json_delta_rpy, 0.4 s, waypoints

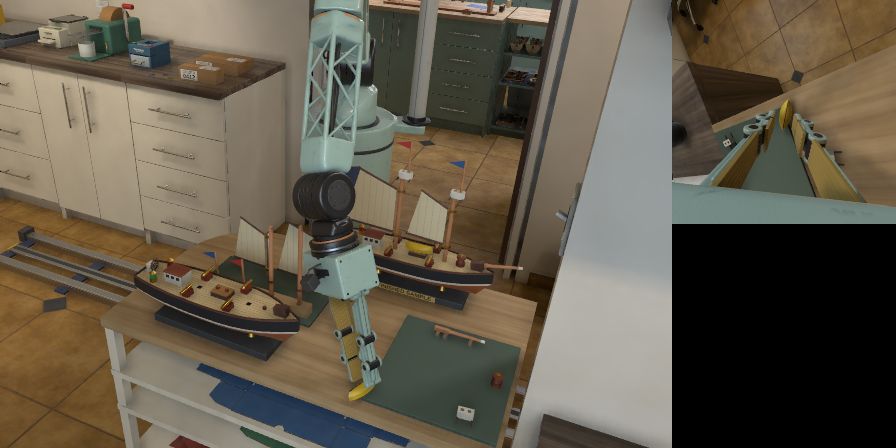R 959 168 846, 26 30 -92, -66 -64 -40, 35. Base. Camera 1814 217 1635, -87 -12 -49, -16 99 4

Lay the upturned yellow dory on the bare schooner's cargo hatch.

{"arm": {"position": {"x": 4.0, "y": -0.7, "z": -6.0}, "rotation": {"roll": -0.7, "pitch": 2.1, "yaw": -0.5}, "grip": 0.18}, "base": {"forward": 0.0, "left": 0.6, "turn_left": 0.0}}
